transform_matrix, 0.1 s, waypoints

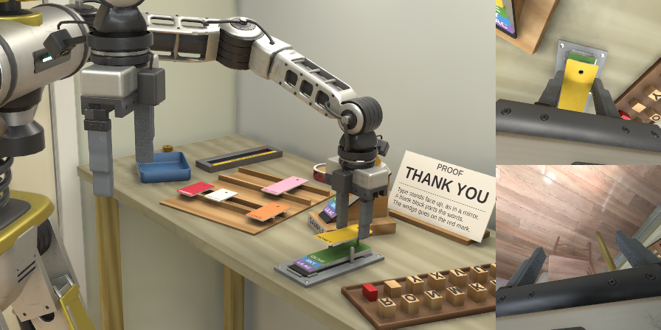R 351 -306 329, 0 0 -100, 0 100 0, 110. L 565 226 62, 0 0 -100, 78 -63 0, 45. Base. Camera 674 -1071 608, -22 92 -32, 97 23 1
right matrix: -1.000 0.000 0.000 0.351 0.000 1.000 0.000 -0.306 0.000 0.000 -1.000 0.329; gripper: 0.110
left matrix: 0.627 0.779 -0.002 0.565 0.779 -0.627 0.002 0.226 0.001 -0.003 -1.000 0.062; gripper: 0.045
base: 0.000 0.000 0.000

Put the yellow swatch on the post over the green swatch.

right matrix: -1.000 0.000 0.000 0.351 0.000 1.000 0.000 -0.305 0.000 0.000 -1.000 0.330
left matrix: 0.618 0.787 -0.002 0.563 0.787 -0.618 0.001 0.225 -0.001 -0.002 -1.000 0.054; gripper: 0.043
base: 0.000 0.000 -0.001
